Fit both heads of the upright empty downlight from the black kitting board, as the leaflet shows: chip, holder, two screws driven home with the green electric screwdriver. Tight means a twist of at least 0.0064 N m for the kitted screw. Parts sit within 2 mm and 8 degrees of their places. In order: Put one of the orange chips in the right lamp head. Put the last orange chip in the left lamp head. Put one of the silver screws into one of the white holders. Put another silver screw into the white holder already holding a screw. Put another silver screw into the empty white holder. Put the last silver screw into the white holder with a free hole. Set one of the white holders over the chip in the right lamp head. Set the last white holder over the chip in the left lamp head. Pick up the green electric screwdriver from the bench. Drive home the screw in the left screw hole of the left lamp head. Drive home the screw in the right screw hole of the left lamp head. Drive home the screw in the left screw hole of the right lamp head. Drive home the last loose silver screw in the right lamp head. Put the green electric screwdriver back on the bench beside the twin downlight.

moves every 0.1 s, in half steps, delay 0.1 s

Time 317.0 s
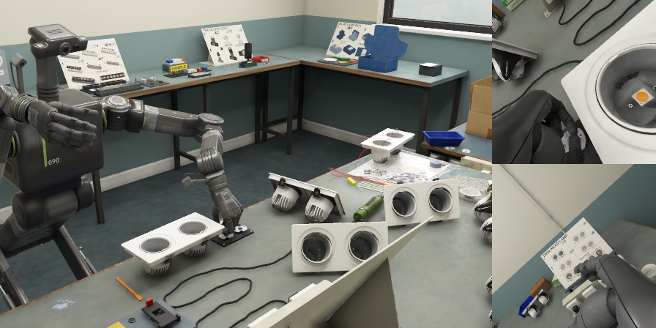C522 R417582517595521523523504403096t515488623i521606624m504606625r487607622l472604602e341643509 L483696593488598512431483570000t517463606i519449607m506456567r490459560l479460554e467640684

hold
L498500501
hold
hold
hold
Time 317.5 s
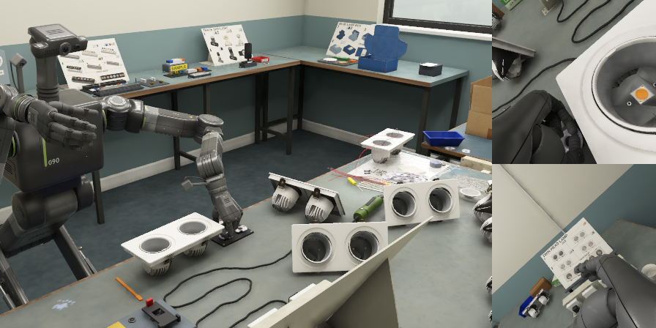C522 R417582517595521523523504403096t515488623i521606624m504606625r487607622l472604602e341643509 L483697594488598512431483570000t517463606i519449607m506456567r490459560l479460554e467640684

L498498501
L498502501t501496498i500502500r500499499
L498506501
L498506501
hold
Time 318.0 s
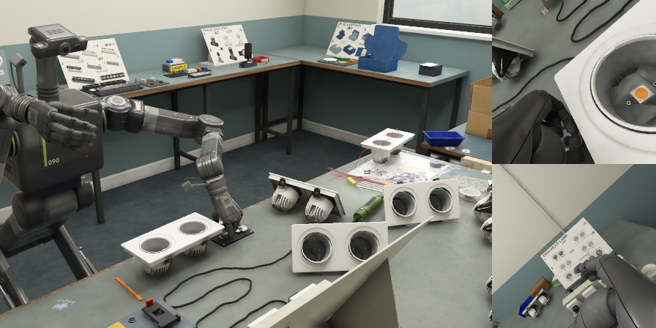C522 R417582517595521523523504403096t515488623i521606624m504606625r487607622l472604602e341643509 L483698594488598512431483570000t518463606i519449608m506456567r490458559l479460554e466641684

hold
hold
hold
Lt500498499i500501500
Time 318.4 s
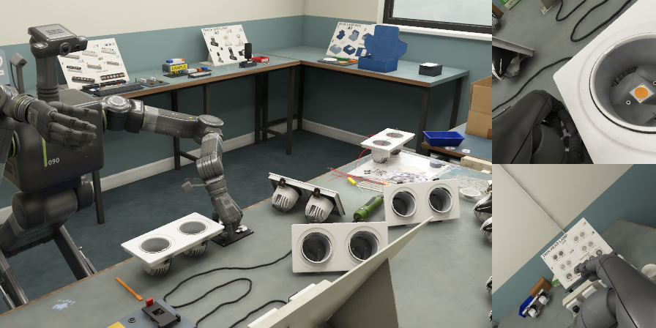C522 R417582517595521523523504403096t515488623i521606624m504606625r487607622l472604602e341643509 L483698594488598512431483570000t518463606i519449608m506456567r490458559l479460554e466641684

Lt500501500i500501500
Li500499500
Lt500502500i500498500
Lt500502500i499497500
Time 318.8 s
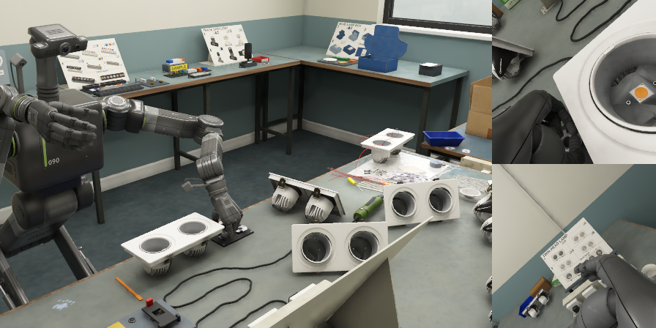C522 R417582517595521523523504403096t515488623i521606624m504606625r487607622l472604602e341643509 L483698594488598512431483570000t518464606i519449608m506456567r490458559l479460554e466641684

Lt500503500i499496500
Lt500506501i499491500m500500502r500500502l500500502
Lt500503500m500502504r500502503
Lt500501500i499494500m500501504r500502504
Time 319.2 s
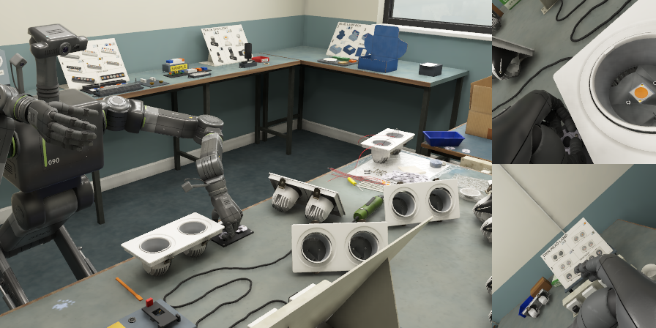C522 R417582517595521523523504403096t515488623i521606624m504606625r487607622l472604602e341643509 L483698594488598512431483570006t518469607i518440608m506456569r490458561l479460555e466641684

Lm500501504r500502503l500500502
L500496500t500499500r500500502
L498494501m500500502r500500502l500500502
L498486501m500499502
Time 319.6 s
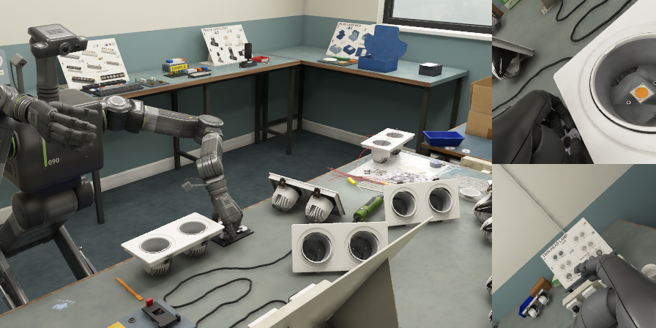C522 R417582517595521523523504403096t515488623i521606624m504606625r487607622l472604602e341643509 L483698594488598512431483570006t518468607i518438608m506457572r491460564l478460557e466641684

L498478501r500500502
L501466502500502500500l500501501e505482503
L504460507497506499500e503478510
L511456513495514497500
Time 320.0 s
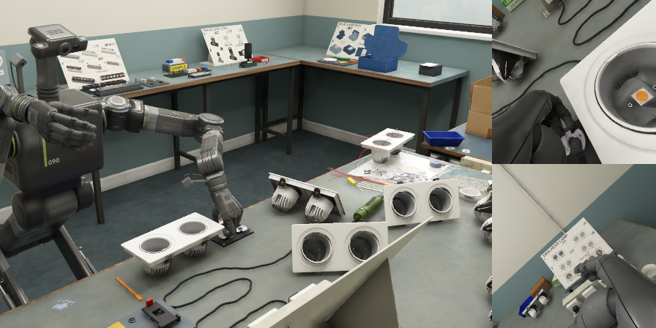C522 R417582517595521523523504403096t515488623i521606624m504606625r487607622l472604602e341643509 L484694594488599512432483571006t518468607i518438608m506457574r491460566l478460559e467639684

L517458522492522496500l501500501
L522460529492528494500
L525462532492532494500
L527464533490534495500
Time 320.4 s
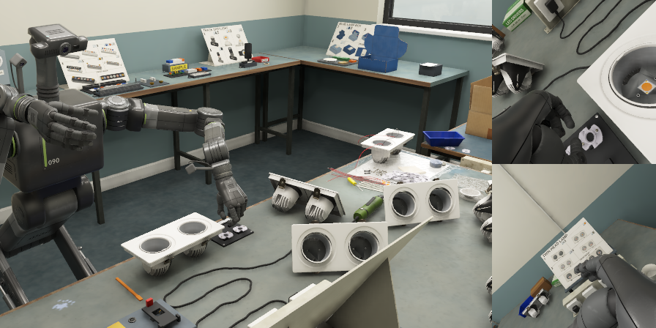C522 R417582517595521523523504403096t515488623i521606624m504606625r487607622l472604602e341643509 L488686598493599509443488581006t518468607i518438608m506457574r491460566l479461560e466635690

L530464535490536495500
L530466535490534495500
L527466531490532495500
L521472527490526495500
